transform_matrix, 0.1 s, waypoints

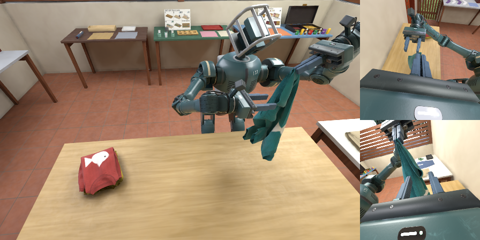R 540 -128 493, -1 100 -3, 100 1 1, 43. L 493 -30 583, 9 -86 -50, -99 -1 -17, 2. Base. Camera 956 -481 842, -71 8 -70, 11 99 1
right matrix: -0.009 1.000 -0.012 0.540 0.032 0.012 0.999 -0.128 0.999 0.009 -0.032 0.493; gripper: 0.043
left matrix: -0.142 -0.986 0.090 0.493 -0.504 -0.006 -0.864 -0.030 0.852 -0.168 -0.495 0.583; gripper: 0.002
base: 0.000 0.000 0.000

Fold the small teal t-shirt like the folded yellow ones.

right matrix: -0.008 1.000 -0.009 0.539 0.032 0.009 0.999 -0.097 0.999 0.008 -0.033 0.492
left matrix: -0.143 -0.986 0.091 0.493 -0.503 -0.007 -0.864 -0.029 0.853 -0.169 -0.495 0.583; gripper: 0.004
